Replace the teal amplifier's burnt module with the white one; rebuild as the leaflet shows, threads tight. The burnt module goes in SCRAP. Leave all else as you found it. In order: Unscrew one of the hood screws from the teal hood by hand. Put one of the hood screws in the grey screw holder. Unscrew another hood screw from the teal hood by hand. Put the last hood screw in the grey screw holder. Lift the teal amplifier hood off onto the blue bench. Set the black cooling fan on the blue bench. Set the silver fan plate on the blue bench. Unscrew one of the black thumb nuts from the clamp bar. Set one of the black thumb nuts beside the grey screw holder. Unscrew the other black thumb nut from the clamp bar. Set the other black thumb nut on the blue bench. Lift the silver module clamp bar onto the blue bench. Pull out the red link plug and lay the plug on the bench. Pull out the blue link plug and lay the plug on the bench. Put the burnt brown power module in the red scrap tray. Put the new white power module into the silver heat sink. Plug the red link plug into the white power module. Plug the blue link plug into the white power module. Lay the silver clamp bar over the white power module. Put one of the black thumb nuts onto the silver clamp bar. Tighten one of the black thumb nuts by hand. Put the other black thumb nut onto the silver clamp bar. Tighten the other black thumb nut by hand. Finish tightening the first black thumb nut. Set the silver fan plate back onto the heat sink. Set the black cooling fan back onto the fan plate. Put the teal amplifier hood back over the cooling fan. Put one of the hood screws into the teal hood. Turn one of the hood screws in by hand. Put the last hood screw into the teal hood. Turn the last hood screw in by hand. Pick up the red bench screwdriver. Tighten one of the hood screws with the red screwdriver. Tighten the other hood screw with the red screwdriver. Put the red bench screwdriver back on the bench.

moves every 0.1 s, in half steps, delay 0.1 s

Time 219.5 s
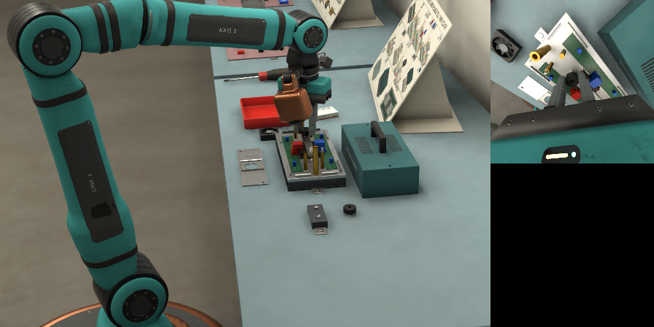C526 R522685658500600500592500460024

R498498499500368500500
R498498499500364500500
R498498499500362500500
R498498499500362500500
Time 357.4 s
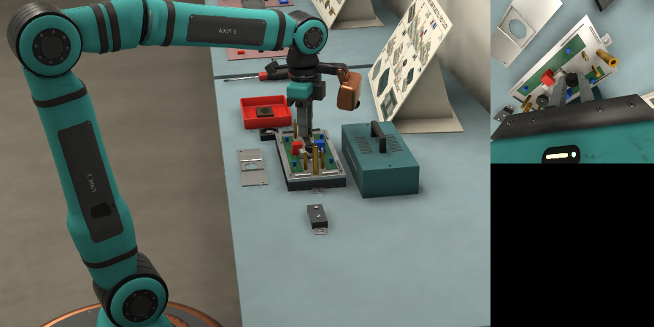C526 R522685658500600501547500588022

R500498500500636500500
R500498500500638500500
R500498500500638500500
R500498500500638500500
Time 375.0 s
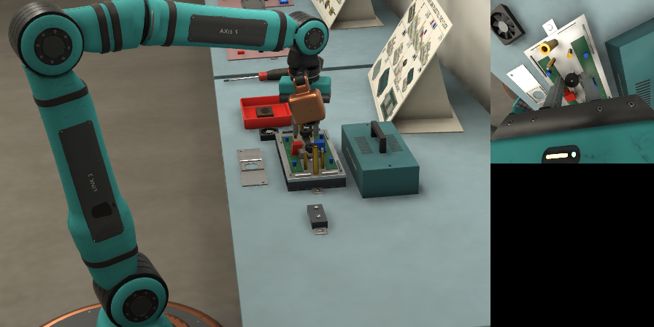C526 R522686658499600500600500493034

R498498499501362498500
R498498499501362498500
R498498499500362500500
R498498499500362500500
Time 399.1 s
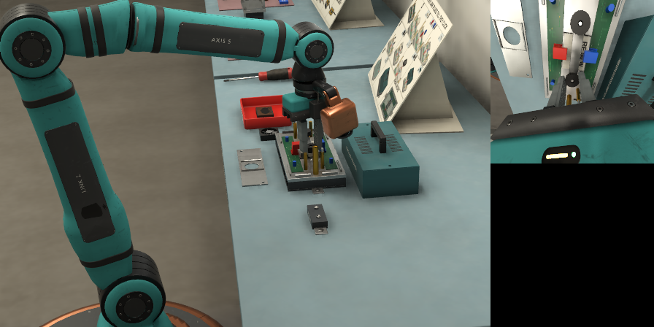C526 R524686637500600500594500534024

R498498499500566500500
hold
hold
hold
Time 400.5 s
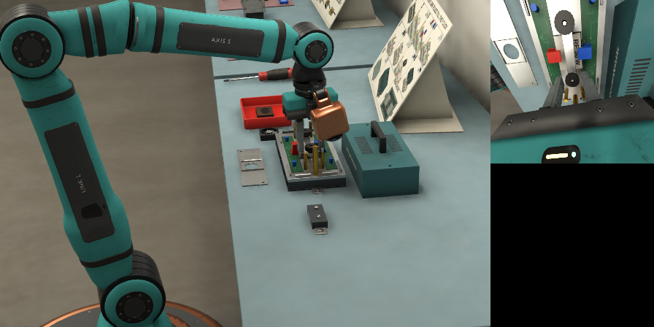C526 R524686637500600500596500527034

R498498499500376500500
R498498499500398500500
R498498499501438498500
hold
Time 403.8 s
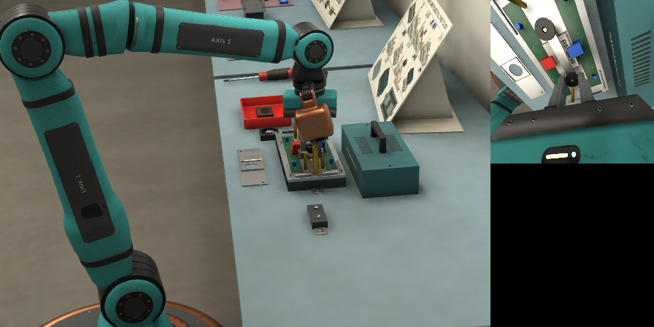C526 R524686637500600500599500489022

hold
hold
R498498499500498500512
hold
hold
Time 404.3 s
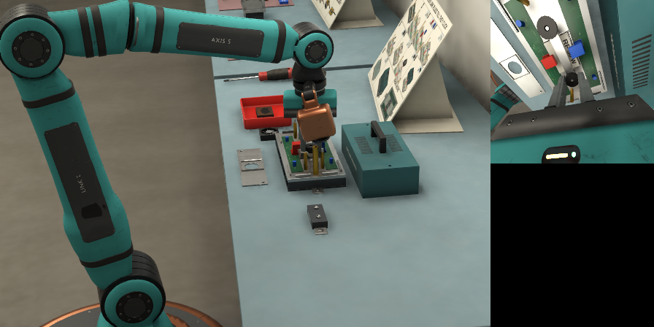C526 R524686637500600500600500491026

R498494499
R498476499
R496456500
R482448505500492500500
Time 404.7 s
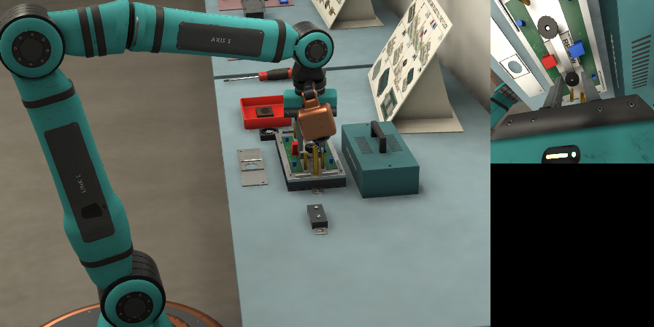C526 R524685637500600500600500492034

R469454510500478500537
R462474512500442500500
R466488509500408500500
R468500508500384500500
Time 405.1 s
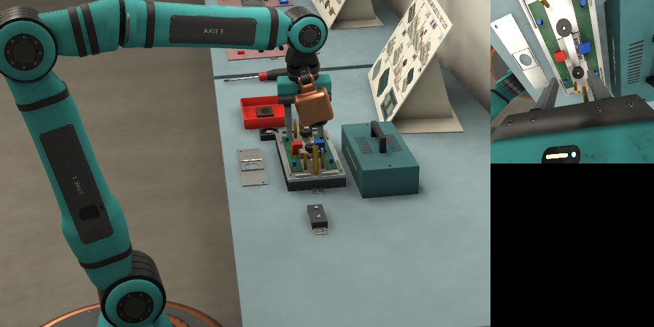C526 R520678639500600500600500504066

R468502508500374500500
R465504511500372500500
R462506512500372500500
R459510513500372500500
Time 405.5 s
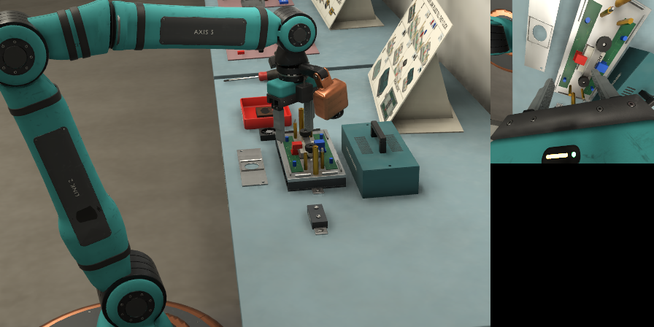C526 R515678640500600500572500569071

R455510513502372501500
R455512513502372501500
R455512513502372501500
R455512513500372500500
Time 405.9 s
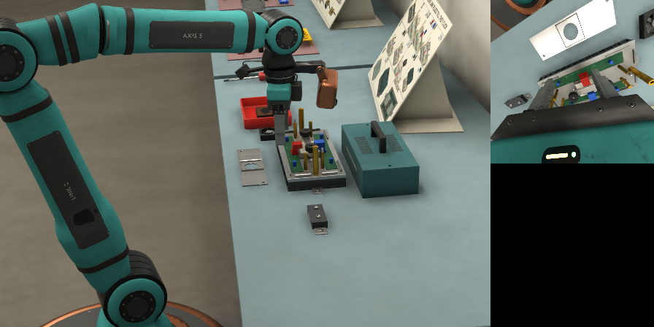C526 R508680643500600500504500600071

R458512512500372500500
R460512511502372501500
R463512510502372501500
R467512510502372501500
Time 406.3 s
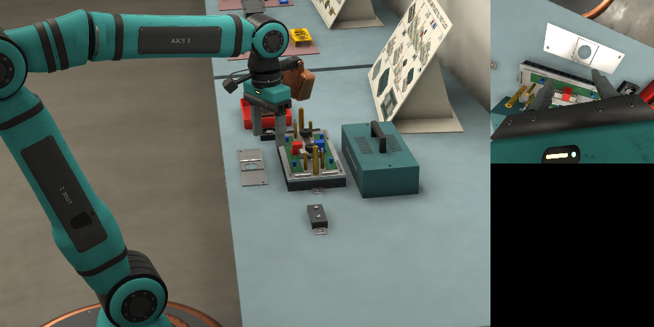C526 R500683645500600499433501574071

R469514510500376500500
R467520510500400500500
R463526510502428501500
R470532509502462501500
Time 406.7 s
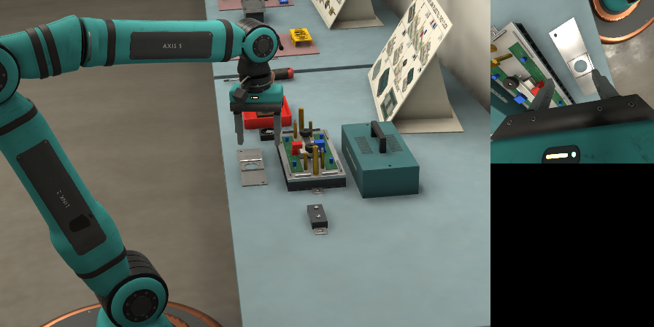C526 R495685647500600500401501510071

R481536505
R490528502
R496518500500500500500
R497506501
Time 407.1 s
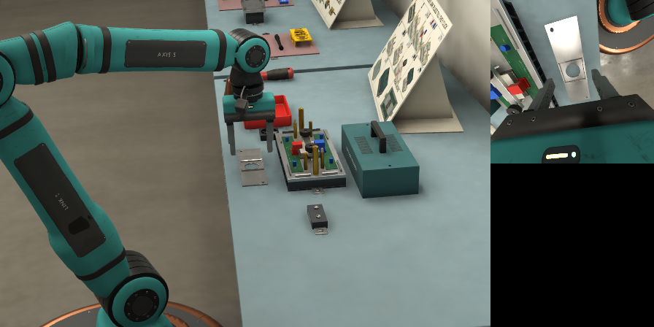C526 R491691648500600500400500493071

hold
R498500499
hold
hold
R498514499
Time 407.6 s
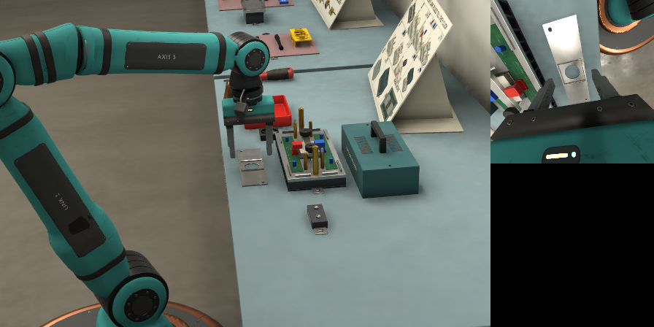C526 R491692648500600500400500493071

R498530499
R498538499
R500534500
R500522500
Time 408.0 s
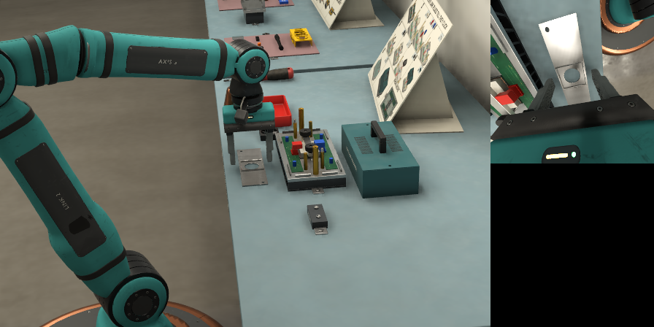C526 R491697648500600500400500493071

R500514500
hold
hold
hold
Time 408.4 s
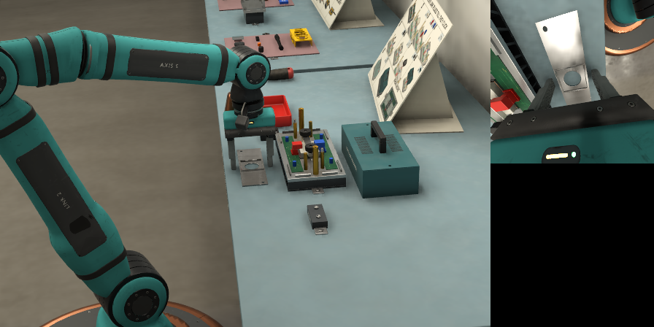C526 R491700648500600500400500493071

R498498499500500500460
R498498499500500500460
R498498499500500500460
R498498499500500500490
R498498499500500500490
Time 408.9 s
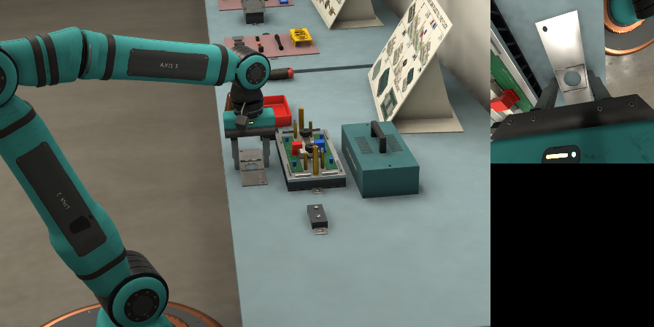C526 R491700648500600500400500493055

R498498499500500500490
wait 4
R500476500
R501454498
R507432499
R516424498
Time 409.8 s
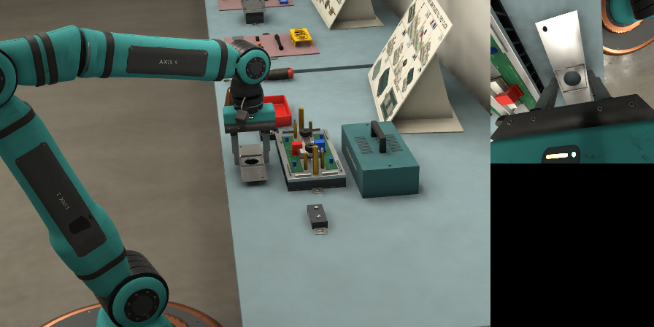C526 R491696648500600500400500493055

R539424500
R561428501
R585432500
R598434500
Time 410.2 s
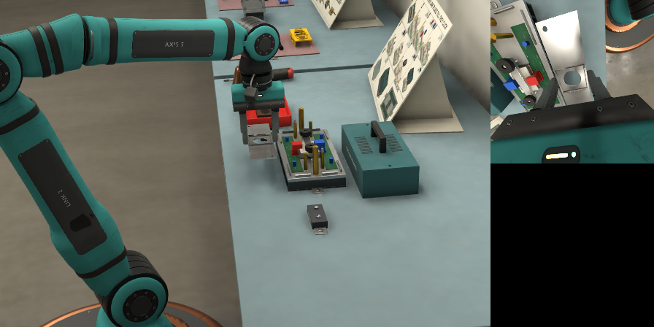C526 R498683648500600500400500493055

R607438499
R605448500
R588476499
R566506499
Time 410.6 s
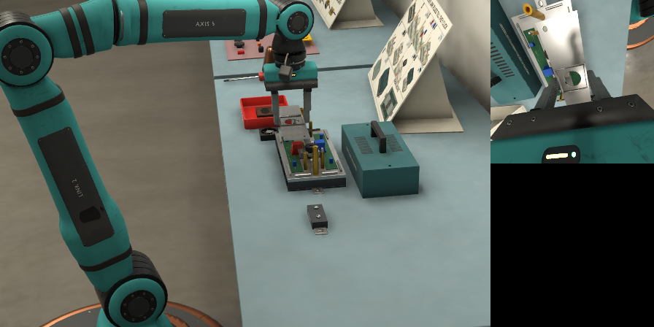C526 R516673648500600500400500493055

R536530498
R515536500
R502528501
R498516499
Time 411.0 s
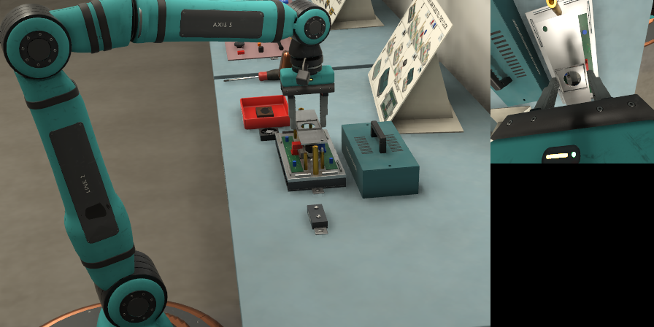C526 R523678648500600500400500493055

hold
R498502499
hold
hold
R498500499
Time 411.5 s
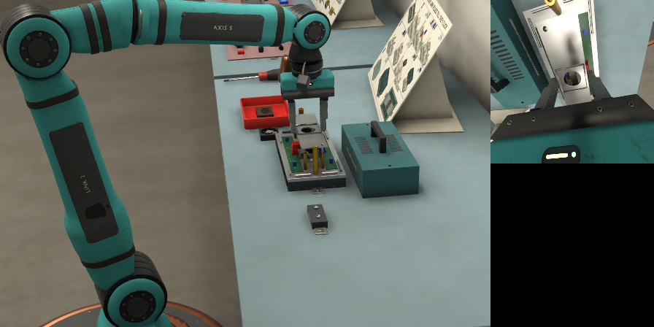C526 R523679648500600500400500493055

R496504498
R496508498
R496510498
R498512499
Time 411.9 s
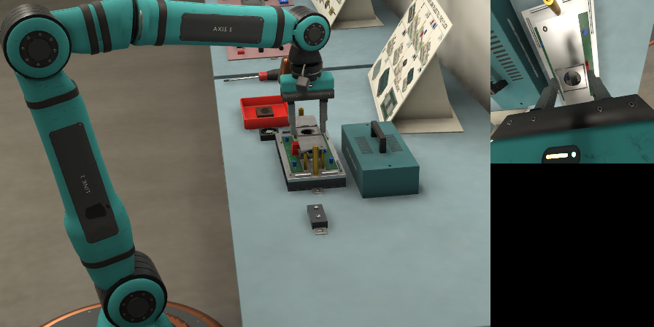C526 R523681648500600500400500493055

R498512499
R498508499
hold
hold
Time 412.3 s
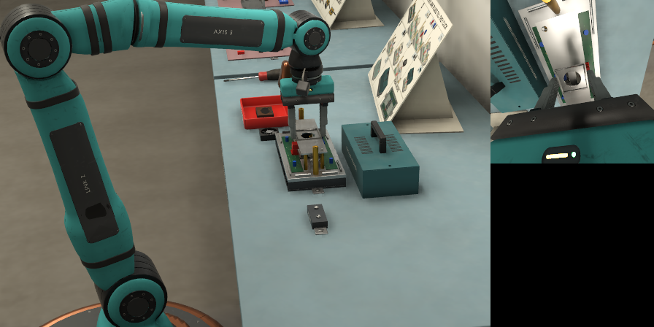C526 R523683648500600500400500493055

hold
R498498499500500500516
hold
hold
hold
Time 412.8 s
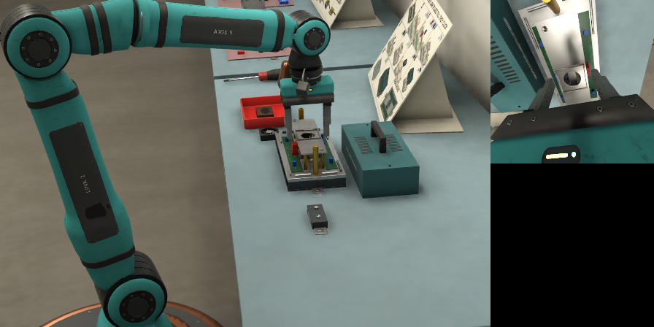C526 R523683648500600500400500493071

R499486502
R497466501
R492450514
R480448535
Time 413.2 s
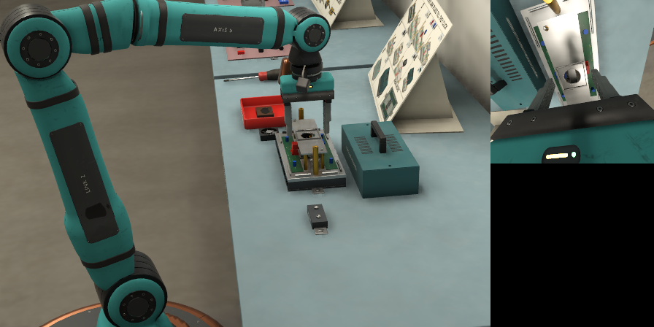C526 R523680648500600500400500493071

R465462563500500500490
R452478588
R443490604
R439498613
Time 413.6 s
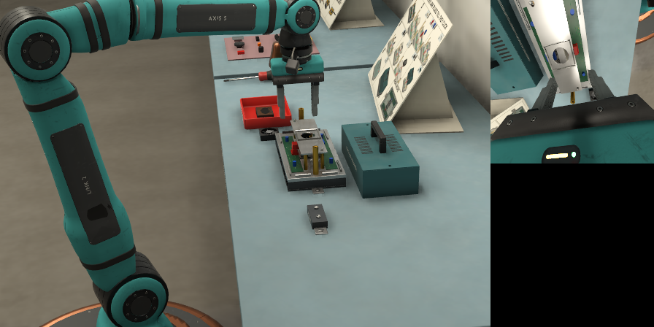C526 R517674659500600500400500493061

R438504615
R439508613
R445518605
R452528588
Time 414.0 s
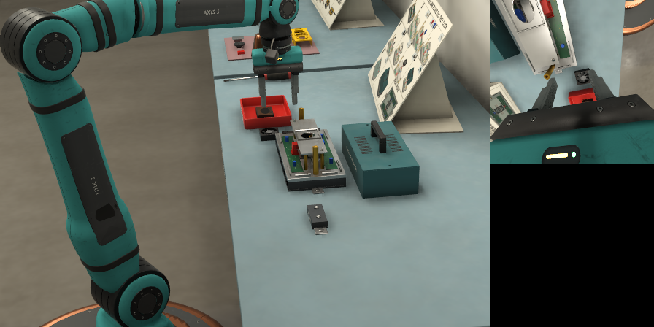C526 R507675679500600499400500493061

R466546562
R479564532
R493570512
R497562501
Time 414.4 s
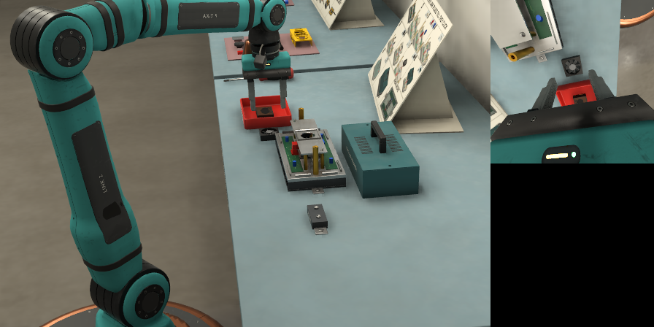C526 R502683689500600499400500493061

R499542497
R499526497
R498512499
hold
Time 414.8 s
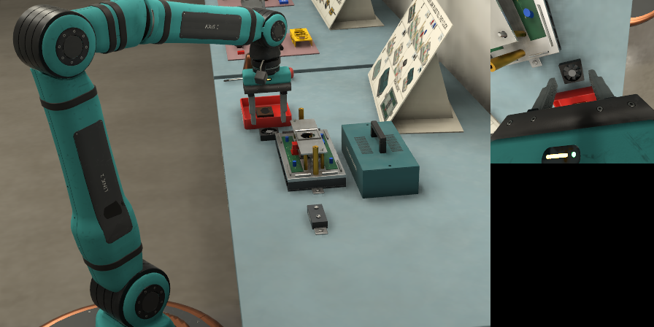C526 R502691689500600500400500493061

hold
hold
R499514497
R499528497
R499538497
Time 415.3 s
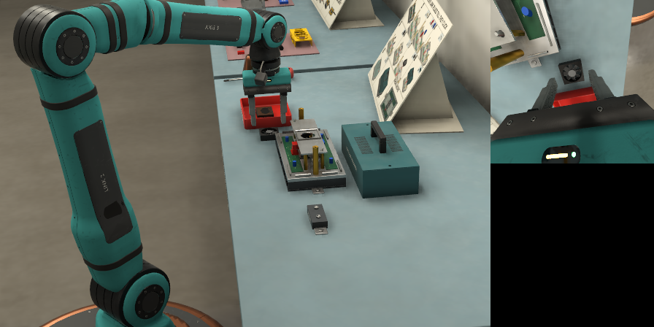C526 R502691689500600500400500493061

R499534497
R499522497
R499514497
hold
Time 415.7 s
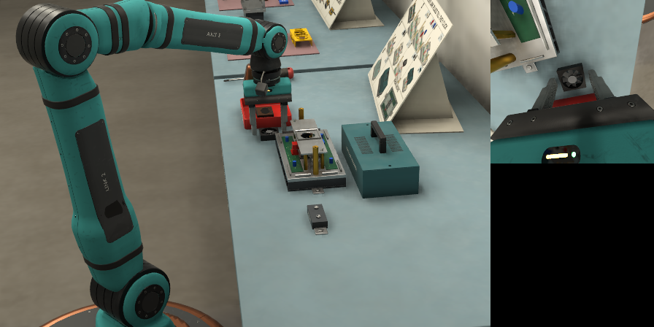C526 R502698689500600500400500493061

hold
hold
R498498499500502500460
R498498499500502500460
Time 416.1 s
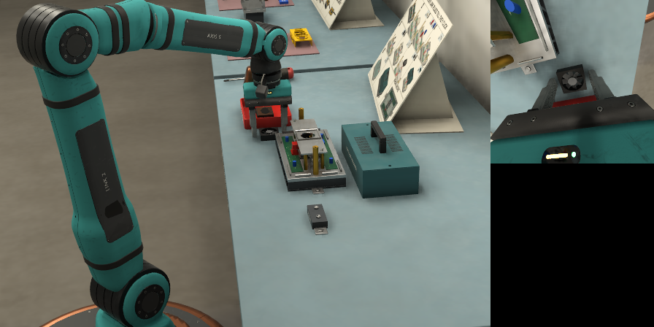C526 R502699689500600500400500493061

R498498499500500500460
R498498499500500500490
R498498499500500500490
R498498499500500500490
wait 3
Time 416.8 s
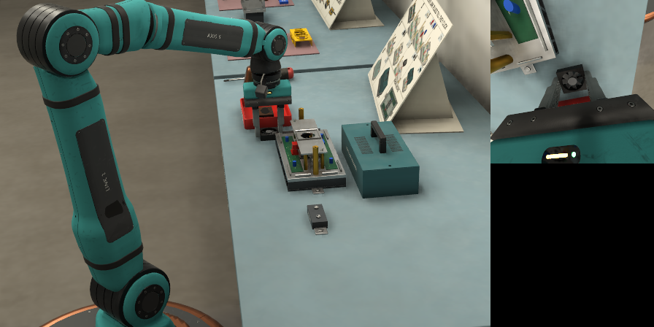C526 R502699689500600500400500494045

hold
R499476497
R499454497
R498430499
R498420499
R500416500
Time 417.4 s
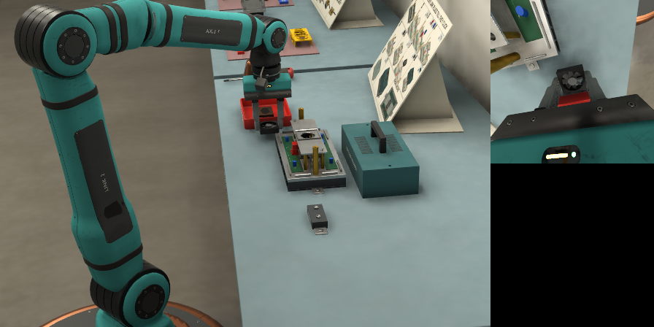C526 R502693689500600500400500494045

R502416495
R510428478
R519442456
R533460429
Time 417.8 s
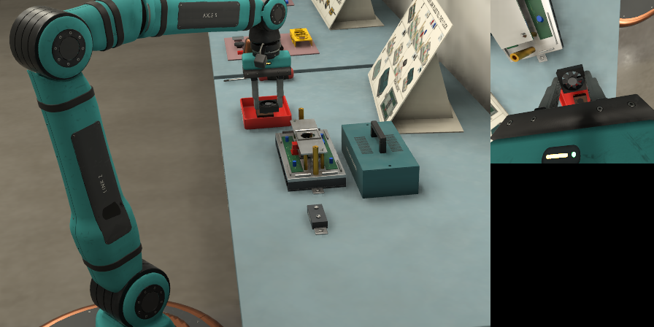C526 R502679688500600500400500494045

R545472408
R551482394
R556488389
R556494387
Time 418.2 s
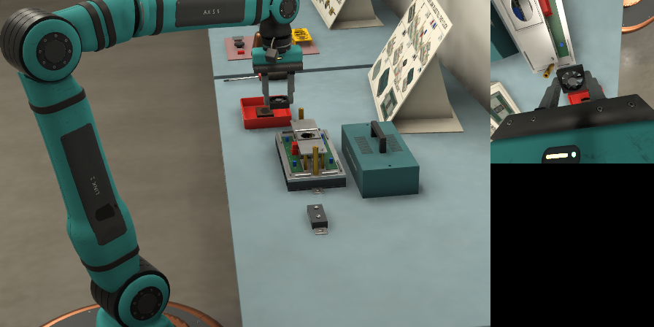C526 R509673675499600501400499494045

R556498389
R550506395
R542514409
R529524439
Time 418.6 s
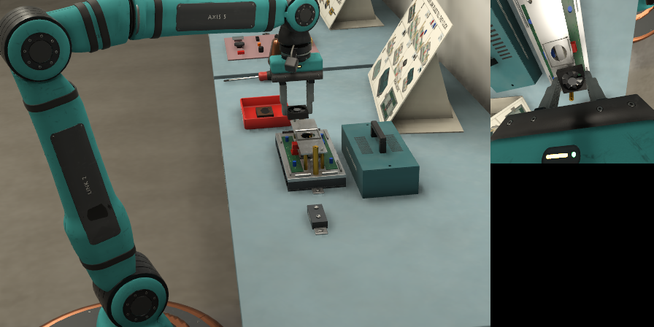C526 R519673656499600501400500494045

R515530465
R506526487
R501516494
hold
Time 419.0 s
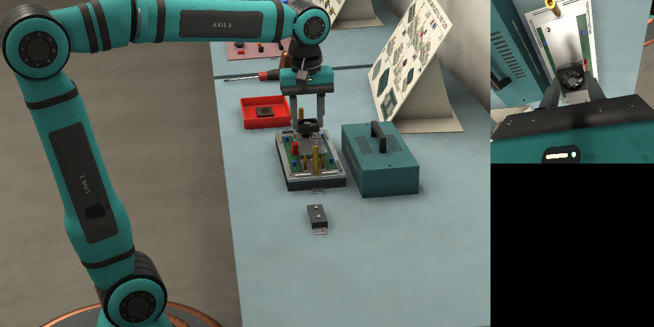C526 R523678648500600500400500494045

hold
hold
R500500500
R500502500
R499506502
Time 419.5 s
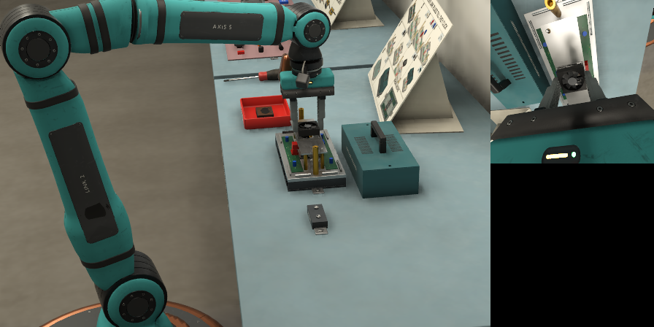C526 R523679647500600500400500494045

R499508502
R497508501
R498508499
R498506499
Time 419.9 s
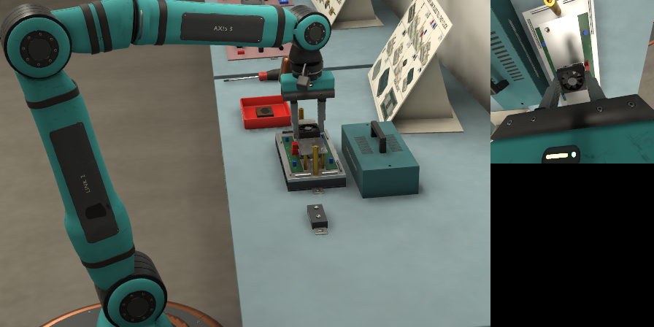C526 R523680648500600500400500494045

hold
hold
R498498499
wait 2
R498498499500498500516
hold
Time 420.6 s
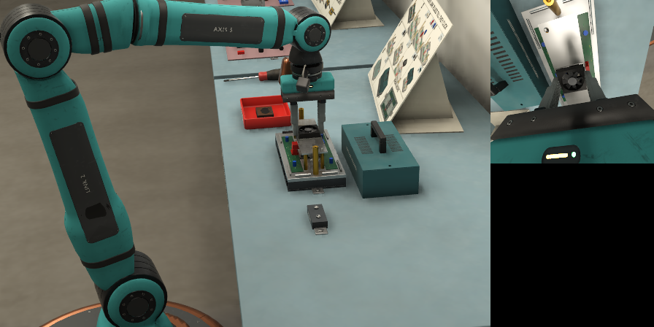C526 R523681648500600500400500494049

hold
hold
R498488499
R498468499
R511450496
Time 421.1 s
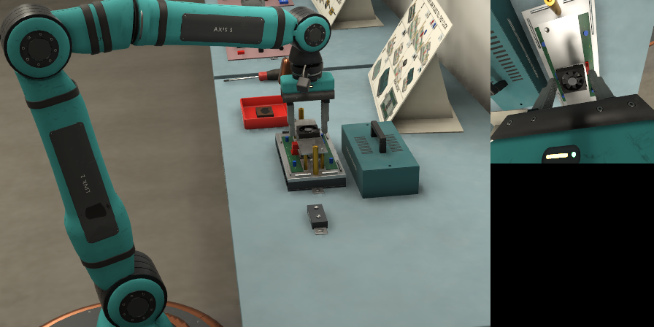C526 R523681648500600500400500493061

R531444490
R559452480500502500475
R585464472
R600474466500500500500
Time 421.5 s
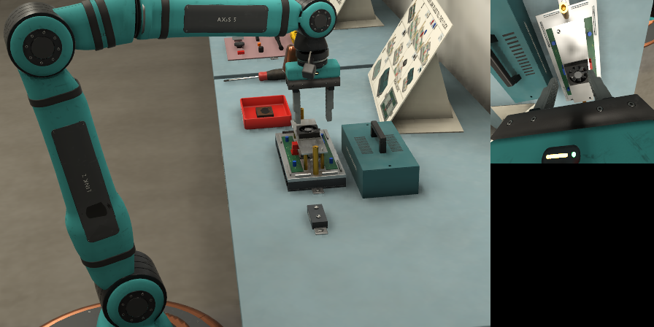C526 R527672646500600500400500493046

R610482463
R612488464
R608494464
R590500470
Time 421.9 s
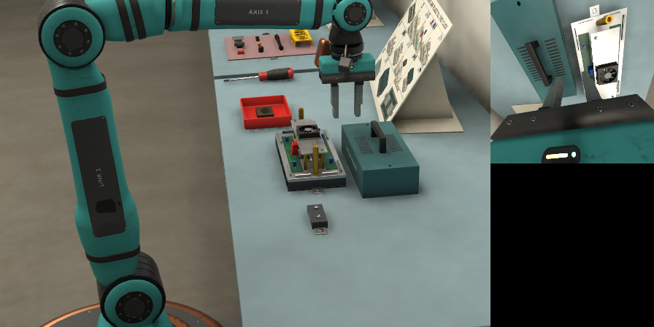C526 R546669640499600500400499493036

R562508477
R536510488
R516510494
R508504497
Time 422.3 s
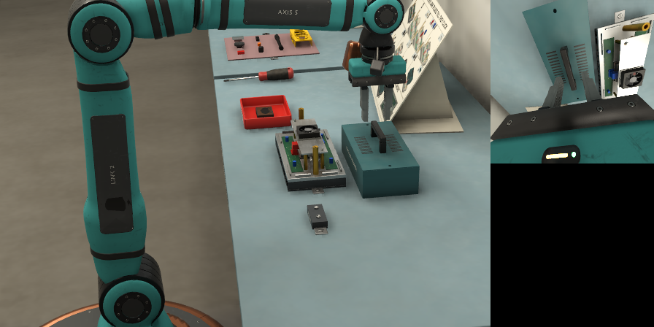C526 R559670636499600500400499493036

hold
hold
hold
hold
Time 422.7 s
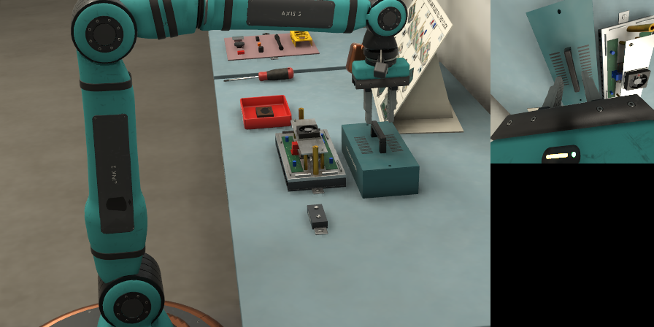C526 R560671635500600500400500493036

R497516501
R496534500
R496546500
R496540500
R497528501
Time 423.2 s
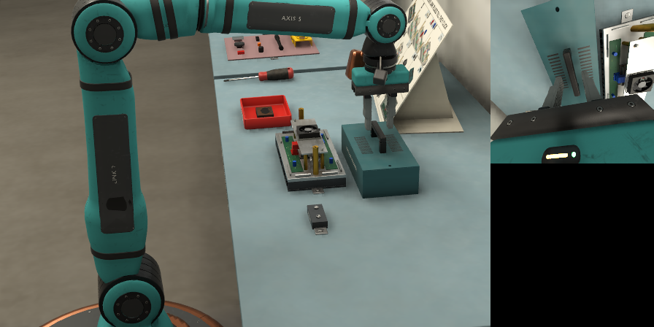C526 R560675636500600500400500493036

R497516501
hold
hold
R498498499
